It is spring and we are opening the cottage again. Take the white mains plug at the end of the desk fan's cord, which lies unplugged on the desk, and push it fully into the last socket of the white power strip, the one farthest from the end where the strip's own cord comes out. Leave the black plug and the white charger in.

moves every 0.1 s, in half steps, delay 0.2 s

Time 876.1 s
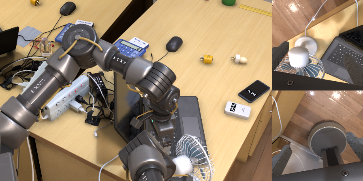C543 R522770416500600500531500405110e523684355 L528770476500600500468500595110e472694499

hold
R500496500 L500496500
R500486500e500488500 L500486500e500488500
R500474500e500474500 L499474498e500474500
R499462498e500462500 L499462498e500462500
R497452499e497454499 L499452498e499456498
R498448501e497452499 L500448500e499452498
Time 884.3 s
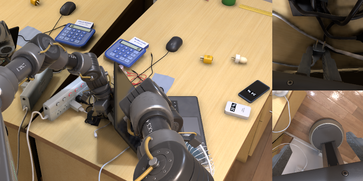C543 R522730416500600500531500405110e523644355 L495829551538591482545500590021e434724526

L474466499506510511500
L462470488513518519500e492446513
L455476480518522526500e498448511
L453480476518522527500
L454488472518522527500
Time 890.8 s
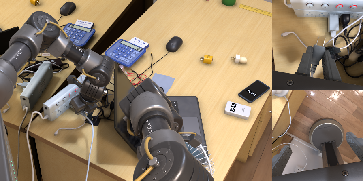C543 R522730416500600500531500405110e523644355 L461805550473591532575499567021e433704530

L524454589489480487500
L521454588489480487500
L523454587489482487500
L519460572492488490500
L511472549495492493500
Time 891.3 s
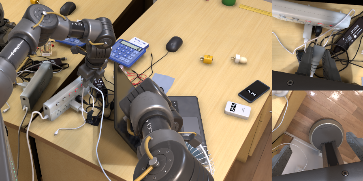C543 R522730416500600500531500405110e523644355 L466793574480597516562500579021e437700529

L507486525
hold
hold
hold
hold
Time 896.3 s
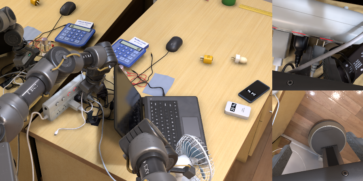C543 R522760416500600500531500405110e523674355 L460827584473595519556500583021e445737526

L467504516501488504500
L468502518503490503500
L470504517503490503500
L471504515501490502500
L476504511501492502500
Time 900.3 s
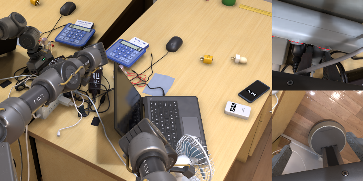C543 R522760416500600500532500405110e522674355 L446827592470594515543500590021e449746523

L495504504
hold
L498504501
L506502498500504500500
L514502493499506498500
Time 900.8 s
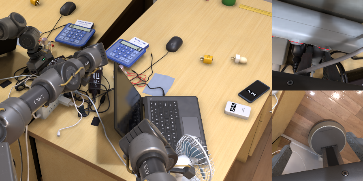C543 R522760415500600500531500405110e523674354 L446827592469594515543500590021e449746523

L523502487499508496500
L529502485497510499500
L534502482497514499500
L539502479499514498500
L538500480499514498500
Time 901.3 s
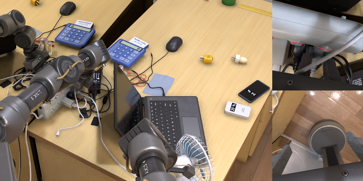C543 R522760416500600500531500405110e523674355 L451827589470594517550500587021e448742525

L532500482497512499500
L528500484497510499500
L523500487499508498500
L516500492499506498500
L511500494
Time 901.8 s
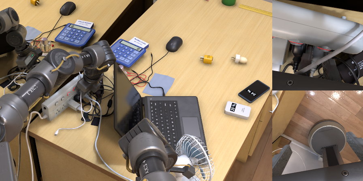C543 R522760416500600500531500405110e523674355 L459827585473594520559500581021e445738526

L505500496500502500500
L504500499
hold
hold
hold
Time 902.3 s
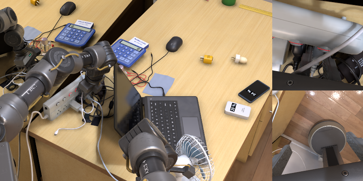C543 R522760416500600500531500405110e523674355 L460827584473594520560500580021e445738526

L502500499500500500514
L503502501500500500505
hold
L503498501
L502488499
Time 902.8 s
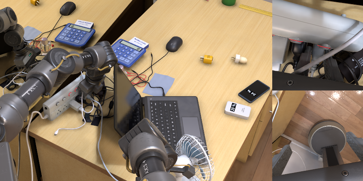C543 R522760416500600500531500405110e523674355 L461827584473594520560500580025e446738526

L506474498
L507458495
L508444493500500500515
L508430493
L505422496
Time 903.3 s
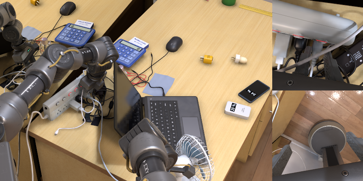C543 R522760416500600500531500405110e523674355 L462819583473594520560500580027e444732527

L501424497e489448504
L499438498e496452499
L499464498e496476501
Le498496501
L498500501
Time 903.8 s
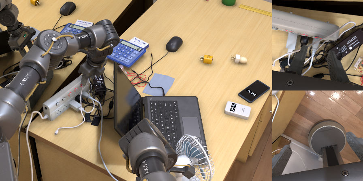C543 R522760416500600500531500405110e523674355 L463802583474594520560500580041e441721528

hold
hold
hold
hold
hold
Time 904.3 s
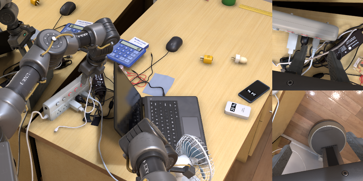C543 R522760416500600500531500405110e523674355 L463802583473594520560500580041e441721528

hold
hold
hold
hold
hold
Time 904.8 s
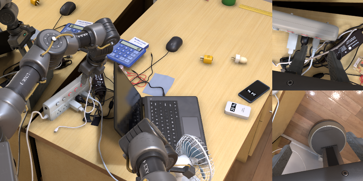C543 R522760416500600500531500405110e523674355 L463802583473594520560500580041e441721528

hold
hold
hold
hold
hold
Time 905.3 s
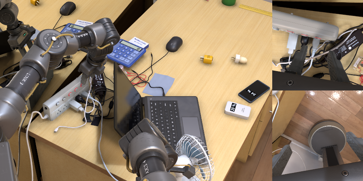C543 R522760416500600500531500405110e523674355 L463802583473594520560500580041e441721528

hold
hold
hold
hold
hold
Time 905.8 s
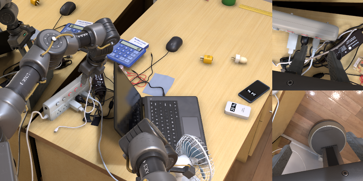C543 R522760416500600500531500405110e523674355 L463802583473594520560500580041e441721528

done
